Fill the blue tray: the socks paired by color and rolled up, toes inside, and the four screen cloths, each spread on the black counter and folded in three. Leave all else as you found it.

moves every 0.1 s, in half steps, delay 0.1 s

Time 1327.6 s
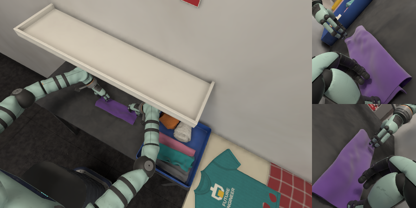C562 R494730354497600502416496554032t512517605i518562605m504562605e508679271 L445736379503600498408504539033t513483605i517438605m503438605e368681345

R496500498499500498500
hold
hold
R497498500 Lt500497500i500502500m500502500
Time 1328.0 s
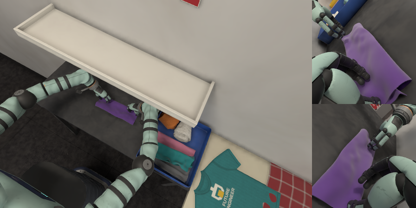C562 R494730355498600501416498554032t512517605i518561605m504562605e507679272 L446738378502600499408502538032t512484604i517439605m503439605e369682344

R494498500 L496500498t501494499i500504499
R493498501 L494498500t501486497i500509498m500504499
R493500501e492494509 L494498500t502479494i500513496m500506498
R493500501 L494498500t502481495i500511497m500506498
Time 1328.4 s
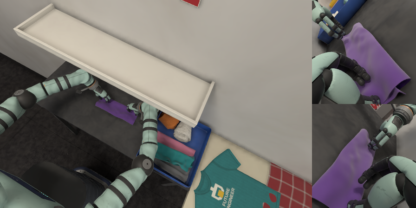C562 R493731355498600501416498554032t512517605i518561605m504562605e507679273 L446738378502600499408502538025t513479604i517443605m503441605e369682344

R494498500 L493496498i500508498m500506499
R492498499 L493496498
R492498499 L494496500t500496499i500505500m500504500
R492498499 L494496500499500498500t500496499i500505499m500504499
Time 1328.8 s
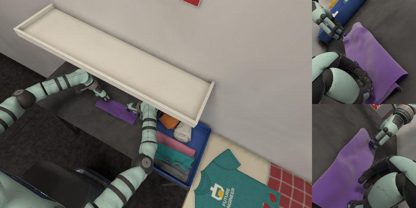C562 R491732356498600501416498554032t512517605i518561605m504562605e506678273 L445738379502600499408503538000t515462600i518453602m503448603e368682344

R493498501 L494496500t500495499i499506499m500504500
R493500501 Lt500494498i499506498m500504499e506494500
R492500499 L495496497t500497499i499504499m500502500
R492498499 L493496498t499510504i501495502m500497502
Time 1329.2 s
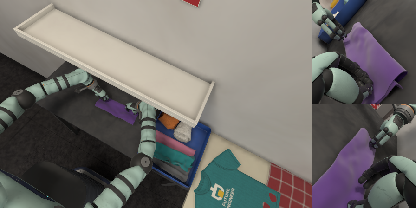C562 R490732357498600501416498554032t512517605i518561605m504562605e505679274 L444738379503600499408503538000t514461600i517454603m503452603e368682344

R492498499 Lt500505503i501498501m500497502
R493498501 L496496498t499507504i501497502m500498502
R493500501 L496496498499500498500t500501501i500500501
L496496498t501493498i499506498m500503499
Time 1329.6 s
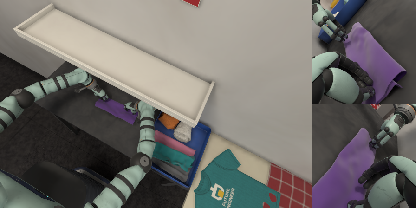C562 R489733357498600501416498554032t512517605i518561605m504562605e504679275 L443738379503600499408503538003t513466603i518451605m503450605e367682345

Lt502484493i499512495m500506497
Lt502484493i499512495m500507497
Li500509496
hold
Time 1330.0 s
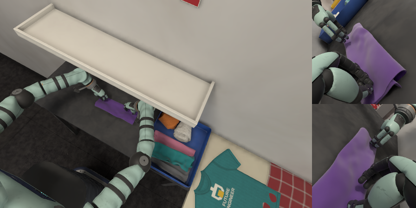C562 R488733358498600501416498554032t512517605i518561605m504562605e504679275 L443738379504600498408504538000t512461601i517455604m503455603e367682345

hold
Lt500504504i500501502m500500503
hold
Lt500502503i500503501m500502502
Lt500497500i500507498m500505500
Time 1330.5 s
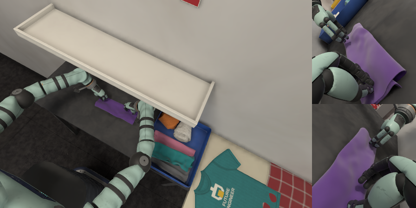C562 R488733358498600501416498554032t512517605i518561605m504562605e504679275 L443738379504600498408504538000t512463604i518454606m503455605e367682345

R500496494t500499500i500501500 L497496497t500501500i500501499m500498500
R515496487 L494486500t500511499i500491500m500492500
R529494481501500502500m500501500 L493478501t501505499i499499499m500498499
R527494482503500503500 L494480500t501508500i499496500m500495500
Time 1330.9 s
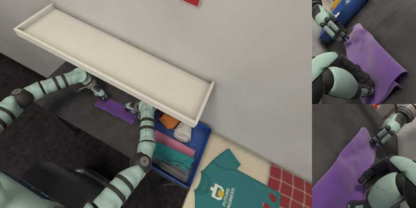C562 R491733356498600501416497554032t512517605i518562605m504562605e506679273 L443736380504600498408504538002t512467605i518452606m503453605e366681345

R517498486503500503500t500499500 L494486500500500497500t500503500m500498500
R514500488 L493490501t500507500i500493500m500492500
R514498488501500502500i500501500m500501500 L492494499500502497500t500502500i500497500m500497500
R512498487503500503500 L492494499497502497500t500506500i500493500m500493500
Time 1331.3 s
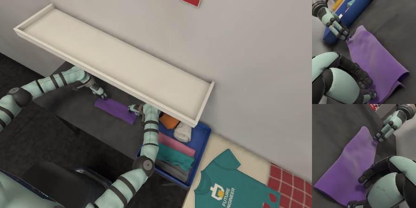C562 R495733354496600503416495554034t512516605i518562605m504562605e508680271 L442734380505600498408505538009t513472604i518450606m503450605e364680346

R511500488503500503500 L494494500497500497500t500510500i500490500m500490500
R506504492 L496500498t500510500i500490500
R502508496 L497508497t500508500
R499512498 L500510497m501497500
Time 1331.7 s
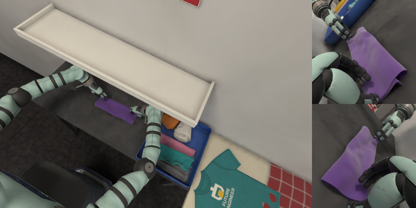C562 R497734353494600504416493554035t512516605i518563605m504563605e508681270 L441734381507600497408507539030t513482604i518439605m503439605e364681345

R497512497 L499510498
R497510497 L497512497
R497510497 L499510496
L499504496
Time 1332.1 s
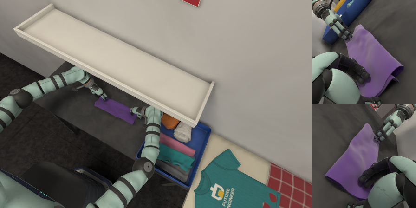C562 R497737353494600504416493554035t512516605i518563605m504563605e507682270 L441737381507600497408508539034t513484604i518437605m504437605e365683345

R499500496 L497500497
hold
hold
R499500498t501501500i500498500m500498500 L500500497t501499500i500501500
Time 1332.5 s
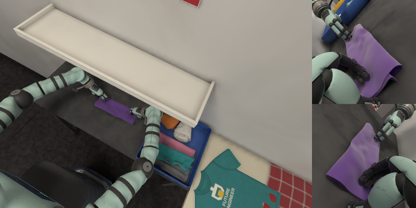C562 R497738353494600504416493554035t512516605i518563605m504563605e507683270 L441738381507600497408507539034t512484604i518437605m504437605e365683345

R496500498501500502500t501505500i500497500 L502502496500500497500t501495500i500504500m500502500
R494500500t501511498i500493499m500496499 L503502495t501488498i500508498m500504499
R494500500t501514498i500492499m500496499 L503502495499500498500t501485498i500508498
R496500501500500503500t502518495i500489497m500494498 Lt502481495i500510497m500506498
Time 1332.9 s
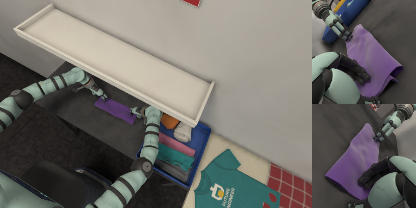C562 R496738353494600505416492554022t513524604i518557605m504560605e507683271 L441738380508600497408508539023t513477603i518444604m504440605e366683344

R496498501t501512497i500492498m500495499 L503498495t501483496i500509498m500506499
Rt501512496i500491498m500494499 L503496495t501488496i499508498m500506499
R495496497t500508497m500495499 L502496496500500497500t500492498i499506499m500505500
R493496498503500500500t500507498i499493499m500495500 L502496496t501494498i499507498m500505499
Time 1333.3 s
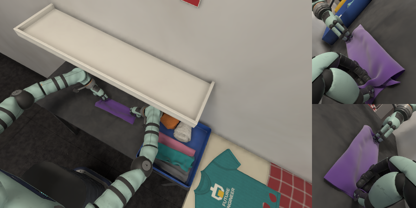C562 R496738354492600504416491554004t514536600i518550603m504554603e506683271 L442738380508600497408509539004t514464600i517450603m504446604e366683344

R494498500t500506498i499494498m500496499 L502496496499500498500t501494498i500508498
R494498500501500502500t501506498i499493498m500496500 L503496495t501492497i500509497m500504499
Rt501507497i500492497m500496499 L503498495499500498500
R494498500501500502500t501508498 L502498496500500497500i500509497m500503500
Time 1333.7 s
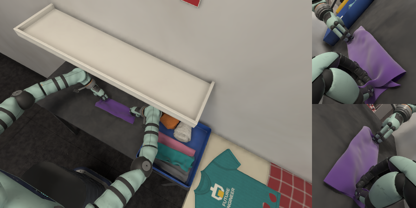C562 R495738354492599506416490554000t513538600i517548603m504550603e506684271 L443738380509599496408510538002t513464601i517451604m504450603e366684344

R494496500503500503500t501508497i500492497m500497499 L502496496500500497500t501491497m500503500
R494496500503500503500t501509497m500497500 L502496496499500496500i500510497
R496498498503500503500t501507497i500494498m500496499 L503498495t501490497m500503499
R496496498499500498500 L502498496501500502500t501490496i499511497m500503499
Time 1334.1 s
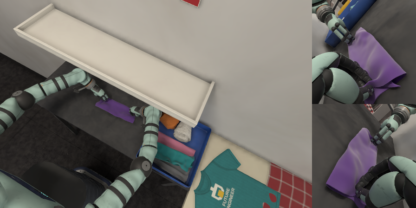C562 R494738355489599507416487553000t513540600i517545603m503548603e505684271 L444738379512599495409513538000t513464601i518451604m504451604e366684344

R497496497496500495500m500497499 L500496497502500506500t501489496m500504499
Rt502508497i499493498
R499496498499500498500 Li499512496m500504499
Lt502487495i499512495m500504498
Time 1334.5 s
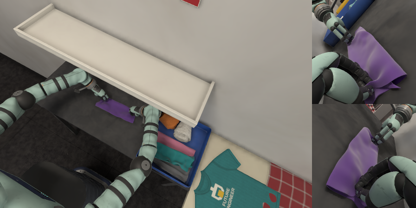C562 R494738355492599505416490554000t512540600i517546604m503547603e505683272 L444738379510599496408510539000t513464602i518452605m504452604e367684344

Rt502509496i499492496m501496499 Lm500505498
Ri500491496 Li499512495
hold
Ri500492497m500496499
hold
R499498496
R503496495t502504498i499495498m500498499 L494498500t501491497i499509497m500503499
